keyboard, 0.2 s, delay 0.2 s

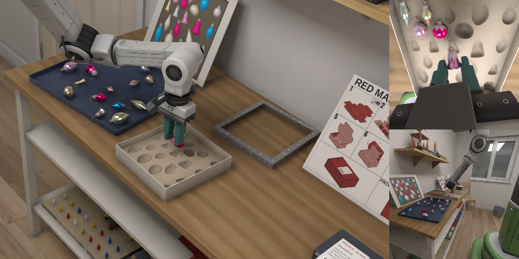R 29 1005 1347, 0 100 0, 79 0 -62, 26. Base. Camera 1087, 5 59 81, 100 -9 0

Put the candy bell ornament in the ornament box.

> a1 f20 w1 x2
